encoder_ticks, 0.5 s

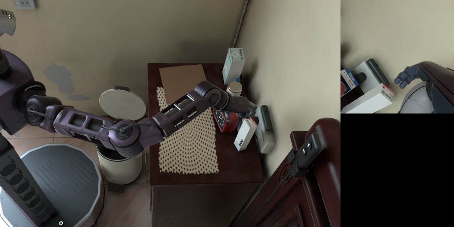R joints 132 73 -122 63 -109 58 -159, 513 -618 1013, 12 -24 -96, 83 -50 23, 61, tips 13 3 104, 19 76 105, 5 77 105, -8 34 56, -18 33 50. Torso joints 528. Camera -150 -827 1954, 45 34 -83, 67 -74 6
3550,2884,665,2767,812,2705,235,61,13,3,104,19,76,105,5,77,105,-8,34,56,-18,33,50,528

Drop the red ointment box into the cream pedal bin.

3535,2882,663,2734,761,2657,228,59,13,3,104,19,75,105,5,75,105,-8,34,56,-18,33,50,529
